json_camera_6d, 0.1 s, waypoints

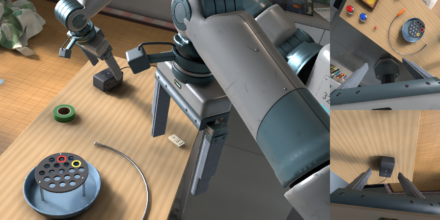R -188 -134 1216, 21 45 87, -77 -47 43, 99. L 21 76 626, -12 77 63, -47 -60 65, 128. Camera 755, 12 -77 -63
{"right": {"position": [-0.188, -0.134, 1.216], "rotation": [-0.599, 0.762, -0.245, -0.772, -0.468, 0.430], "gripper": 0.099}, "left": {"position": [0.021, 0.076, 0.626], "rotation": [-0.876, 0.218, -0.431, -0.469, -0.598, 0.650], "gripper": 0.128}}

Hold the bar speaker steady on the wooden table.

{"right": {"position": [-0.193, -0.113, 1.235], "rotation": [-0.600, 0.761, -0.246, -0.771, -0.469, 0.430], "gripper": 0.095}, "left": {"position": [0.021, 0.076, 0.626], "rotation": [-0.875, 0.218, -0.431, -0.469, -0.599, 0.649], "gripper": 0.128}}
